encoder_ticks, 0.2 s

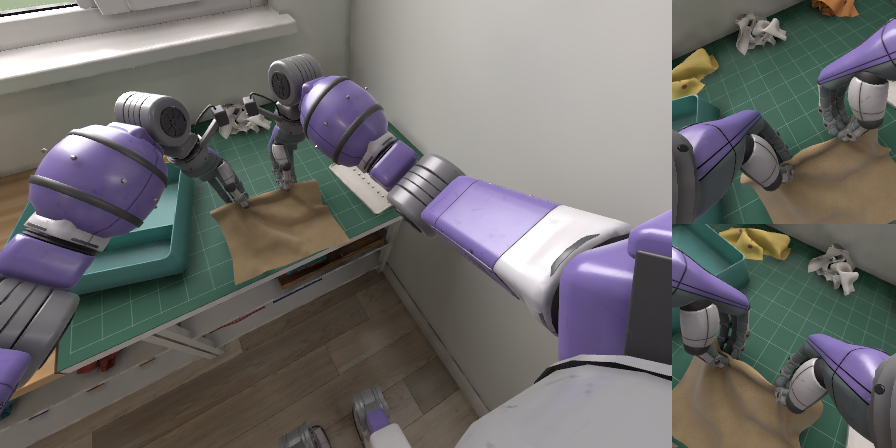R joints 76 13 -33 69 43 -98 26, 560 -79 64, -54 16 -82, 84 14 -53, 0, tips 16 38 121, 21 52 123, 4 54 124, -12 61 121. L joints 82 15 -53 72 55 -89 51, 551 17 63, -51 -25 -82, -85 0 53, 4, tips 16 -35 122, 21 -53 124, 4 -55 124, -13 -54 122. Torso joints 429. Base. Head -23 56. Camera 152 -28 498, 51 -22 -83, -40 -92 0
2914,2193,1677,2828,2543,930,2346,0,16,38,121,21,52,123,4,54,124,-12,61,121,2985,2224,1445,2870,2670,1032,2623,4,16,-35,122,21,-53,124,4,-55,124,-13,-54,122,429,0,0,2048,1781,2689

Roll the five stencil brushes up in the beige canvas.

2980,2187,1629,2738,2601,922,2345,0,17,44,120,20,46,122,4,49,123,-12,61,121,3021,2195,1455,2787,2706,1001,2589,0,16,-43,120,21,-47,121,4,-50,123,-13,-50,122,430,0,0,2048,1782,2689
